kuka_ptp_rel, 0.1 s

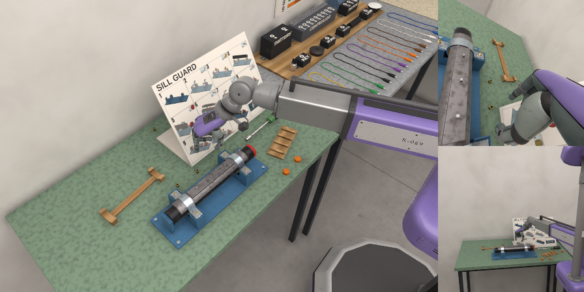R joints -20 90 154 21 -58 -37, 705 317 113, 0 0 -100, 63 77 0, 26, tips 15 16 122, 16 79 123, 6 36 87, -8 31 78, -18 32 70. Torso joints 668. Base. Camera 198 811 929, 45 -48 -75, -75 -66 -2

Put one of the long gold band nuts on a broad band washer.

PTP_REL {A1 -0.95, A2 -0.52, A3 2.6, A4 -3.15, A5 1.59, A6 5.64}
GRIP(17.8)
SET_thumb({thumb_x 0.0, thumb_y 2.3, thumb_z 0.0})
SET_index({index_x 0.0, index_y -1.0, index_z 0.2})
